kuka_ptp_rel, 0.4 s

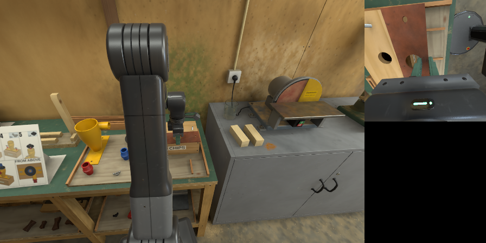R joints 14 31 95 0 55 -92, 472 -170 173, -1 0 -100, -98 20 1, 17. Torso joints 494. Base. Camera -86 -26 729, 76 -23 -61, -29 -96 0

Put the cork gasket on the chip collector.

PTP_REL {A1 -0.64, A2 6.12, A3 -14.23, A4 -0.04, A5 7.90, A6 1.16}
GRIP(0.3)
